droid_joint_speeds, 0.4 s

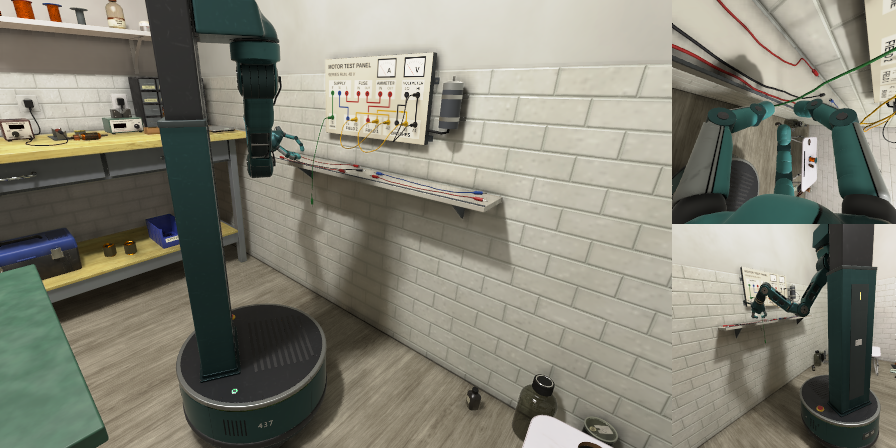R joints -87 29 101 -32 -95 122, 287 447 858, 85 -15 -51, 14 -87 48, 28, tips 0 -22 152, 19 11 152, -19 11 153. Torso joints 518. Base. Camera -40 -1054 1133, 30 88 -37, 95 -32 1

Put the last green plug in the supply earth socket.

[0.06, -0.08, -0.58, 0.50, -0.20, -0.52, 0.81, 0.000, 0.000, 0.000, 0.000, 0.000, 0.000, 0.000, 0.000, 0.000, 0.000, 0.000, 0.000, 0.000]
